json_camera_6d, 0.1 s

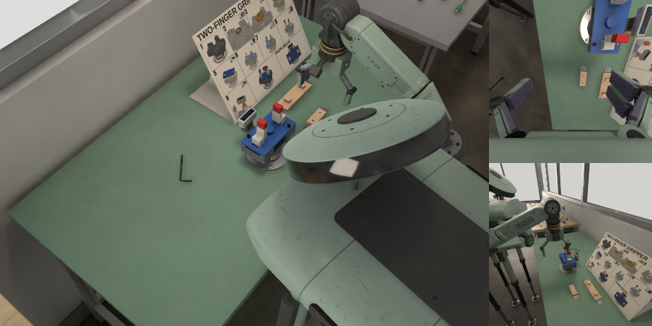R 208 -183 1307, -1 60 80, -79 -49 36, 120. Base. Camera 1173, 0 -60 -80
{"arm": {"position": [0.208, -0.183, 1.307], "rotation": [-0.614, 0.630, -0.476, -0.789, -0.495, 0.364], "gripper": 0.120}, "base": [0.000, 0.000, 0.000]}

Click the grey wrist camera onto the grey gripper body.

{"arm": {"position": [0.216, -0.181, 1.308], "rotation": [-0.615, 0.630, -0.474, -0.788, -0.491, 0.370], "gripper": 0.120}, "base": [0.000, 0.000, 0.000]}
